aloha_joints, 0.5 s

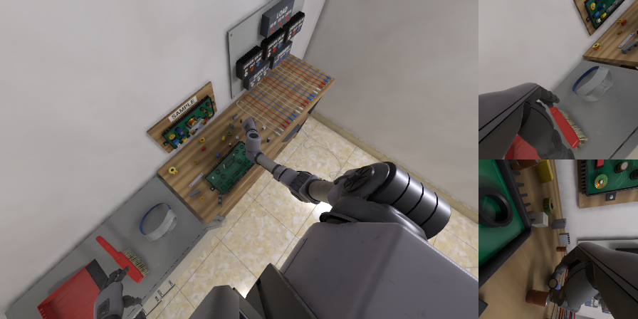R joints 4 12 64 -54 -38 29, 488 -494 838, -2 -72 -69, 99 -8 6, 6, tips 15 31 124, 22 61 126, 5 44 70, -11 40 61, -27 38 56. L joints -35 46 131 16 -51 25, 345 373 974, 6 7 -100, -98 17 -5, 96, tips 15 12 123, 26 -105 124, 5 -106 125, -16 -106 122, -40 -102 103. Torso joints 578. Base. Camera 197 -42 1666, 24 -27 -93, -75 -66 0
[-0.619, 0.801, 2.290, 0.282, -0.887, 0.434, 1.00, 0.015, 0.012, 0.123, 0.026, -0.105, 0.124, 0.005, -0.106, 0.125, -0.016, -0.106, 0.122, -0.040, -0.102, 0.103, 0.068, 0.210, 1.109, -0.946, -0.659, 0.512, 0.06, 0.015, 0.031, 0.124, 0.022, 0.061, 0.126, 0.005, 0.044, 0.070, -0.011, 0.040, 0.061, -0.027, 0.038, 0.056, 0.578, 0.000, 0.000, 0.000]

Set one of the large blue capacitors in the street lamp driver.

[-0.618, 0.800, 2.290, 0.282, -0.889, 0.432, 1.00, 0.015, 0.012, 0.123, 0.026, -0.105, 0.124, 0.005, -0.106, 0.125, -0.016, -0.106, 0.122, -0.040, -0.102, 0.103, 0.063, 0.190, 1.526, -0.198, -0.909, -0.104, 0.00, 0.016, 0.039, 0.122, 0.021, 0.052, 0.123, 0.005, 0.044, 0.065, -0.011, 0.041, 0.058, -0.027, 0.038, 0.053, 0.578, 0.000, 0.000, 0.000]
